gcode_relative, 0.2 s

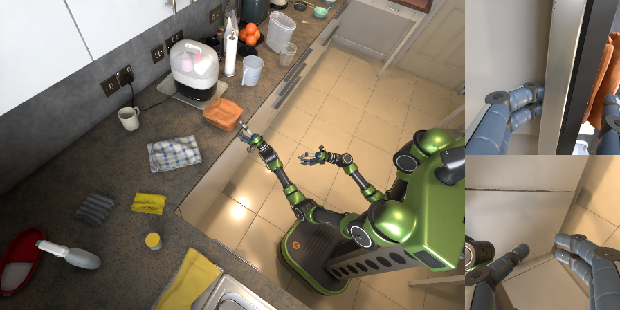R 468 -130 721, 70 43 -57, -44 -37 -82, 32, tips 0 -25 146, 12 24 146, -12 23 147. L 820 91 864, 98 18 -3, 3 0 100, 61, tips 0 86 140, 12 8 133, -12 8 133. Base. Camera 346 778 1903, 31 -44 -84, -73 -68 9

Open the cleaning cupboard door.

T1 G91 G1 X0.0 Y0.0 Z0.0 A0.0 B0.0 C0.0 S31.8
T2 G91 G1 X-5.3 Y-1.3 Z-0.3 A0.0 B0.0 C0.0 S60.2
T2 M100 (index) 0.0 2.5 -1.6
T2 M100 (middle) 0.0 0.3 -1.4
